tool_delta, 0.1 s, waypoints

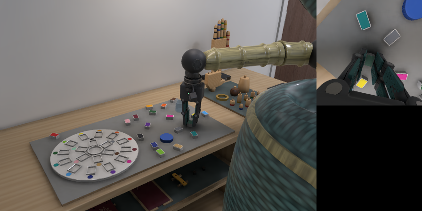R 125 541 984, 0 100 0, -93 0 36, 22. Camera 578, 0 44 90, 100 0 0

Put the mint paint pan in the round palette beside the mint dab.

R500500500499500500494
